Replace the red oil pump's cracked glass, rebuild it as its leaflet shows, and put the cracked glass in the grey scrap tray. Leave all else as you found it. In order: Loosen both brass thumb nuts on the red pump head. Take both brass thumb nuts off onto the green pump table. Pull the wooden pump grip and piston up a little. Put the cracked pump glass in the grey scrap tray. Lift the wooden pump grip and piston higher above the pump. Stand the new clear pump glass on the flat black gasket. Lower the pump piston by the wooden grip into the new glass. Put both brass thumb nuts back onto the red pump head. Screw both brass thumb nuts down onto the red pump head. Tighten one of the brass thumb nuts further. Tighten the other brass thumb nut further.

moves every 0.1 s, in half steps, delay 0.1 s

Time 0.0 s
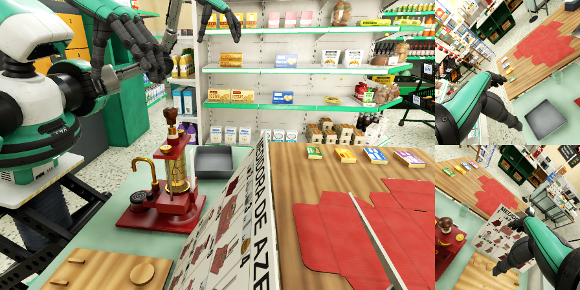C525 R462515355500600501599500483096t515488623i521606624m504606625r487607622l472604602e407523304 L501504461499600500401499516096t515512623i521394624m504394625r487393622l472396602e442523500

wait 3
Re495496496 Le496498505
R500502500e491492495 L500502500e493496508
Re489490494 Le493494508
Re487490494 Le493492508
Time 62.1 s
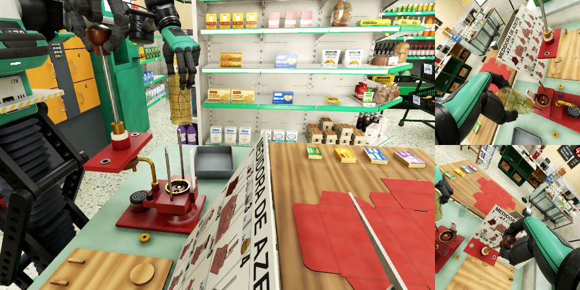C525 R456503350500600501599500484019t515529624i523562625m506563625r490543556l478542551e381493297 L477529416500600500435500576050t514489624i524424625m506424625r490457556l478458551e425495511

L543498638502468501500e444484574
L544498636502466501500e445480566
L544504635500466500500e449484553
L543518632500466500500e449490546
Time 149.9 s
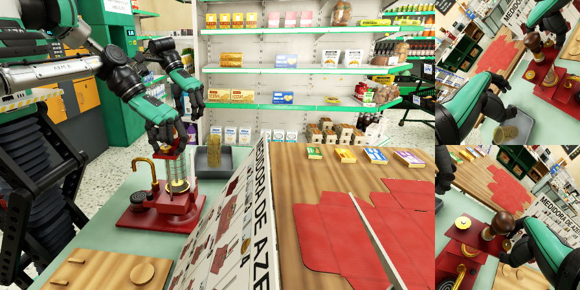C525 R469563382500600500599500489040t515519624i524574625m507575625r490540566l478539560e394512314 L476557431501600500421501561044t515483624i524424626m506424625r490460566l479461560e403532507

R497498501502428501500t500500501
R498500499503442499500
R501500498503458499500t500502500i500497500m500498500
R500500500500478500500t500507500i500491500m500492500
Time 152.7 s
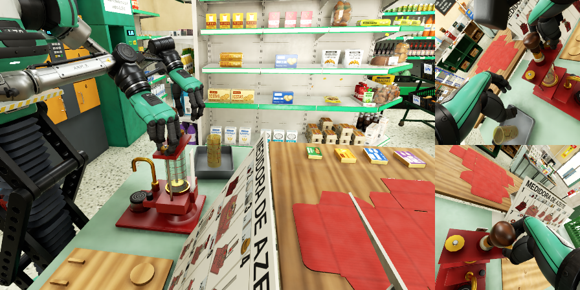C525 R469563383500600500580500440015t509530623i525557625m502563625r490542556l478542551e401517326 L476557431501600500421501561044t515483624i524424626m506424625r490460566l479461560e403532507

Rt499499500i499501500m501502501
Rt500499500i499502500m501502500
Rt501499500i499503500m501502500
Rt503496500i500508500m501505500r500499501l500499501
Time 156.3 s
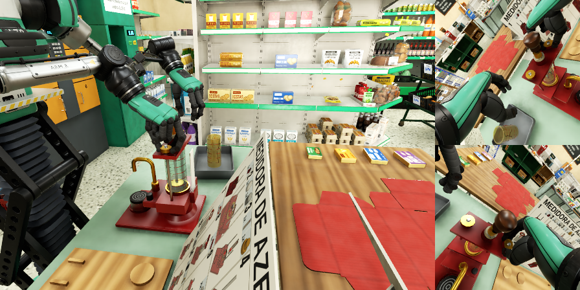C525 R469563384500600500596500472015t508531622i524556623m507565625r490541557l478541552e398514320 L476557431501600500421501561044t515483624i524424626m506424625r490460566l479461560e403532507

R503498490500554500500
R503498490497544501500t517544476i497489495m498472485r499501499l500500499
R501498490497528501500
Rt521544475i497491496m497471484r500501499
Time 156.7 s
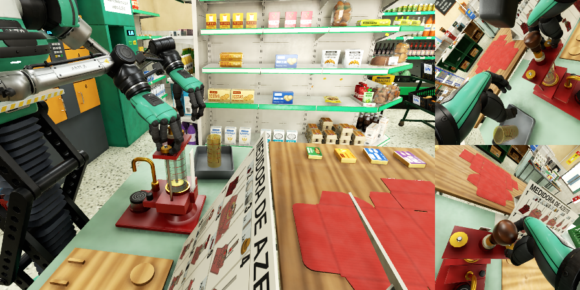C525 R469563384500600500582500442013t503531622i523552622m507566625r490542556l478542551e401517327 L476557431501600500421501561044t515483624i524424626m506424625r490460566l479461560e403532507

Rt523545475i498492496r500501500
hold
Rt520537484i498493497m497477489
Rt506513497i499497499m498492497
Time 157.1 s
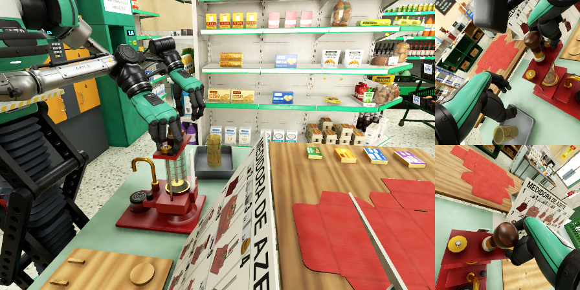C525 R469563384501600500580500441013t503531622i523553622m509565625r490543556l478541551e401517327 L476557431501600500421501561044t515483624i524424626m506424625r490460566l479461560e403532507

Rt499500500i499500500m499500500
Rt499499499i500501499m497502500
Rt500499499i500502500m499502500
Rt501499499i500502500m499503500
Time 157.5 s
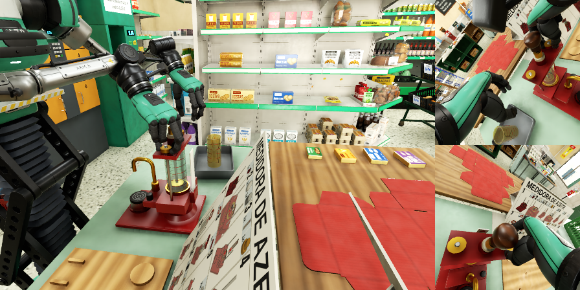C525 R470563383501600500580500440018t502528622i523555622m509567625r490543556l478541551e401517327 L476557431501600500421501561044t515483624i524424626m506424625r490460566l479461560e403532507

Rt503495500i500507501m499505500r500499501l500499501
Rt509489502i501517502m499510500r500499502
Rt511489502i501522502m499509500r500498506l501498505
Rt508494502i500516501m499505500r500498505l501499504
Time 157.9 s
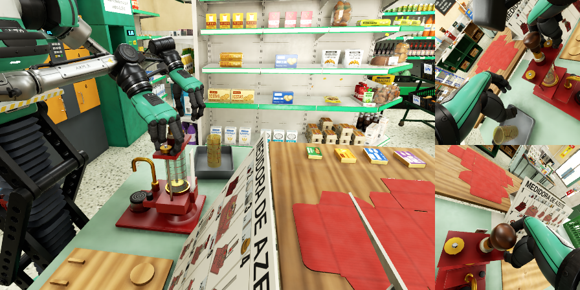C525 R469563382500600500579500439035t508520623i524567624m508574625r490542557l478540552e401517327 L476557431501600500421501561044t515483624i524424626m506424625r490460566l479461560e403532507

Rt504499501i499506501m499500500r500499503
Rt502501500i499499500m499499500r500499503l500500502
R499496502t502501500i500498500r500499503e503492497
R499484497
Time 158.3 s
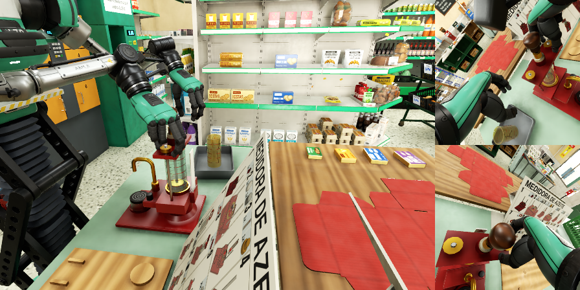C525 R469563382500600500580500439044t514517624i523577625m507576625r490540563l478539556e401517327 L476557431501600500421501561044t515483624i524424626m506424625r490460566l479461560e403532507

R498470493500498500500r500500502l501500502
R497470482500480500500
R495480471500458500500 L499500497500496500500
R493490458500444500500r500501501l500500502 L498500487500484500500
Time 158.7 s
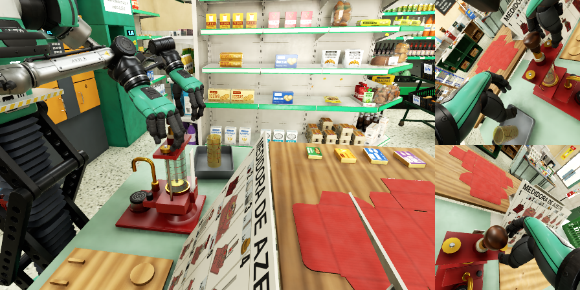C525 R469558380500600500585500447044t515517624i524576625m506577625r490540565l479539558e399513321 L476557431501600500421501561044t515483624i524424626m506424625r490460566l479461560e403532507

R492496453500440500500 L494500475499468502500
R492498453500440500500 L493500464500452500500
R492500453502440501500e443466435 L493502458500442500500
R492500453502440501500 L492502455500438500500
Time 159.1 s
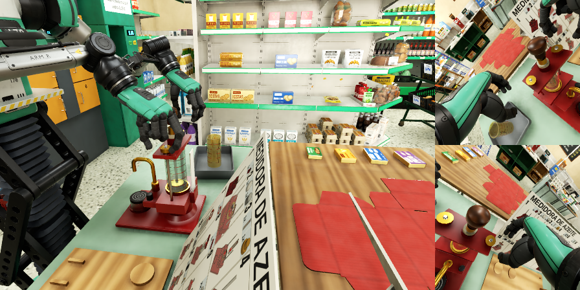C525 R467557371500600499599500487044t515517624i524576625m506577625r490540566l478539560e388508306 L475558426500600500408500538044t515483624i524424626m506424625r490460566l479461560e404537498

R492500453502440501500 L492502455500438500500
R494498462500448500500 L492500453502438501500
R495498469501460498500 L493502456502440501500
R499500483503478499500 L494508460502444501500
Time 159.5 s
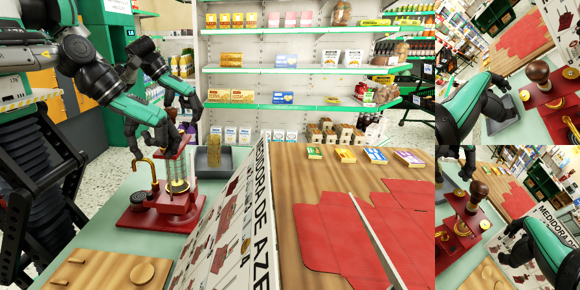C525 R466557363500600499597500526044t515517624i524576625m506577625r490540566l478539560e379502299 L474558416500600499400500495044t515483624i524424626m506424625r490460566l479461560e406541481

L494514468500454500500e508502437
L496522480500472500500
L498526493
L500520500
